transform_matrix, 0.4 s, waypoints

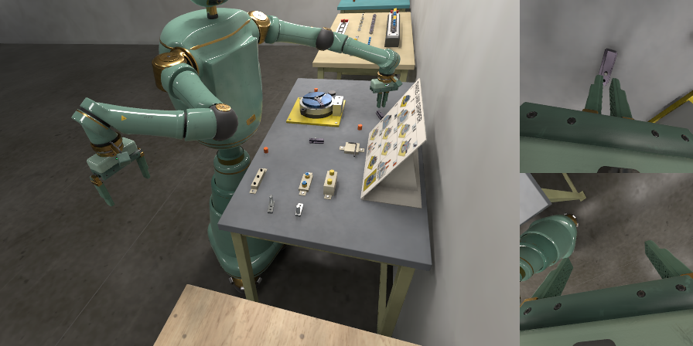R 162 -579 274, 0 0 -100, 0 -100 0, 110. L 518 508 58, -1 0 -100, -78 -63 1, 12. Base. Camera 847 -892 805, -48 61 -63, 83 54 -10
right matrix: 1.000 0.000 0.000 0.162 0.000 -1.000 0.000 -0.579 0.000 0.000 -1.000 0.274; gripper: 0.110
left matrix: 0.630 -0.777 -0.008 0.518 -0.777 -0.630 0.000 0.508 -0.005 0.006 -1.000 0.058; gripper: 0.012
base: 0.000 0.000 0.000

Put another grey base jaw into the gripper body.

right matrix: 1.000 0.000 -0.001 0.162 0.000 -1.000 0.000 -0.579 -0.001 0.000 -1.000 0.274
left matrix: 0.602 -0.799 -0.002 0.520 -0.799 -0.602 0.005 0.507 -0.005 -0.002 -1.000 0.029
